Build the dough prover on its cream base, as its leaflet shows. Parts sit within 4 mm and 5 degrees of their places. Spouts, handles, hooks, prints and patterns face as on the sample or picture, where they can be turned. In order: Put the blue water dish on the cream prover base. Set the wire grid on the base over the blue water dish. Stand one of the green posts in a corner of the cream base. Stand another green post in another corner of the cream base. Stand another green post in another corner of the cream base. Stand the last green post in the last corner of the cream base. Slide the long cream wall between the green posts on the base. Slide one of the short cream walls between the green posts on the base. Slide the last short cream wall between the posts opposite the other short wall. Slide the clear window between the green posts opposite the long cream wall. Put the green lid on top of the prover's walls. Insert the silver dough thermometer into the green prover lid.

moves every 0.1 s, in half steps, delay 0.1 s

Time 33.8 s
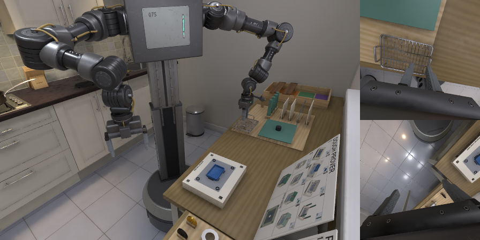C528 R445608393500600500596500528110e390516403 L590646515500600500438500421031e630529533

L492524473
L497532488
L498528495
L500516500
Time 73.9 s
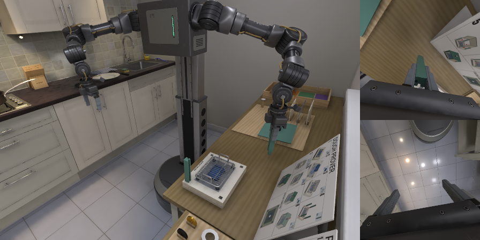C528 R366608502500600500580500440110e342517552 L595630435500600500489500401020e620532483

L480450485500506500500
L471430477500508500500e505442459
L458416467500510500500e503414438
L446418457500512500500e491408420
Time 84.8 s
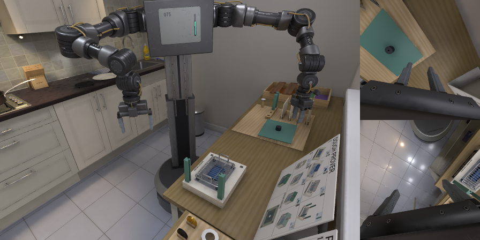C528 R444608431500600500599500513110e392516450 L645631477500600500503500400040e647515519

hold
hold
R500508500e500508500 L500508500e500508500
R500522500e500522500 L500520500e500522500
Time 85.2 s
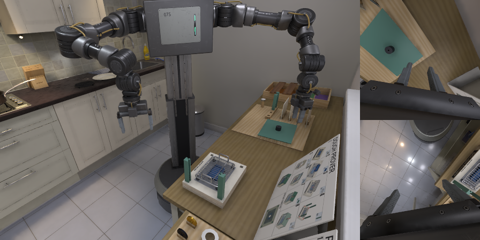C528 R444608431500600500599500513110e392516449 L645631477500600500503500400040e647516519

R499538502e500538500 L499538502e500538500
R500550500e500550500 L500552500e499548497
R500562500e502558501 L500562500e498558495
R500556500e502554501 L500556500e499554497
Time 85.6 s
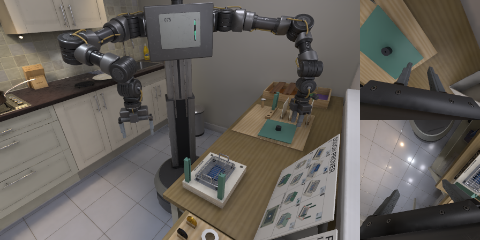C528 R444618431500600500599500513110e392525450 L645641477500600500503500400040e646525519

R500548500e500548500 L500548500e500548500
R500544500e500546500 L500544500e502546501
R497550501e500550500 L500550500e500550500
R498550499e500550500 L499550502e499552502
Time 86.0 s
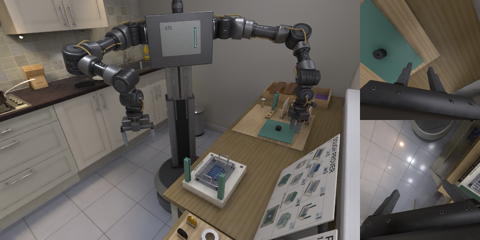C528 R444627431500600500599500513110e392535450 L645650477500600500503500400040e646534519

R500544500e500544500 L500544500e500546500
R500542500e500542500 L500542500e500542500
R499538502e500540500 L500538500e502540501
R500526500e498532499 L500526500e504532506
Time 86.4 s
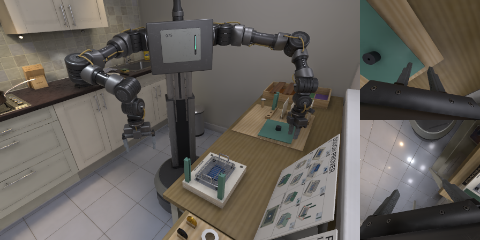C528 R444636431500600500599500513110e392544450 L645659477500600500503500400040e646543519

hold
R500502500
hold
hold
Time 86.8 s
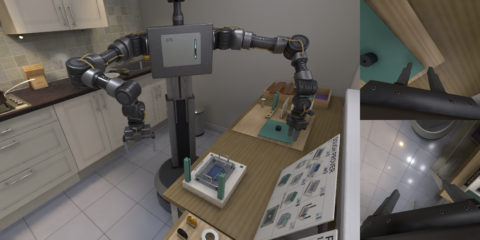C528 R444637431500600500599500513110e391545449 L645660477500600500503500400040e647545519

hold
L502496512500502500500
L504490526500504500500
L508478553500508500500e520488561
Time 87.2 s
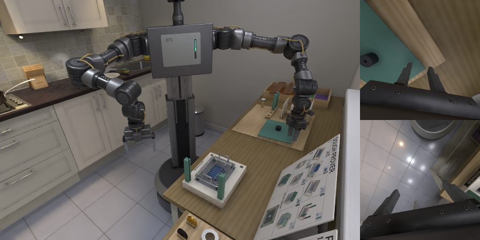C528 R444637431500600500599500513110e391546449 L646659479500600500502500400040e648544521

L511468576500510500500
L515458598500512500500
L516452609500516500500
L516450614500516500500
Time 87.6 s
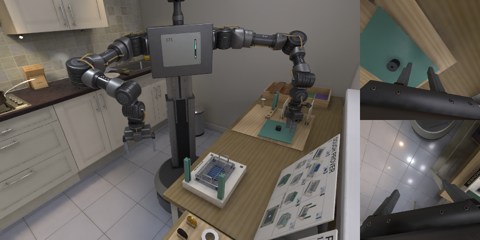C528 R444637431500600500599500513110e392546449 L649652496500600499494499400040e653540540

L516452616502516501500
L516454614500516500500
L516454616500518500500
L517456618500518500500
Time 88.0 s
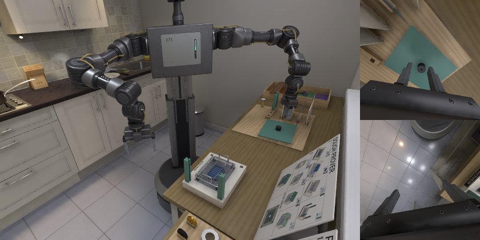C528 R444637431500600500599500513110e392546449 L652643518501600499483499402040e653535566

L517456618502516501500e467480627
L517458618502516501500e461482622
L515460617502516501500e453480619
L517460618500516500500e448474606
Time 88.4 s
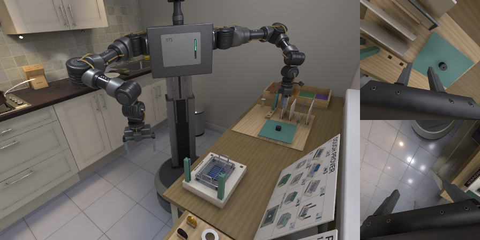C528 R444637431500600500599500513110e392545449 L656634540500600500472500404040e646531590

L519462619500516500500e444470600
L518462616500518500500e442466588
L518464616500518500500e443464576
L516468609502516501500e449466563
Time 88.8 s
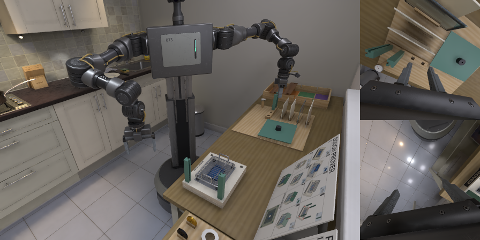C528 R444637431500600500599500513110e391546449 L659627563500600500461500408040e635524608

L515474598500514500500e455472550
L510498574500510500500e468490534
L507520549500506500500
L504534521
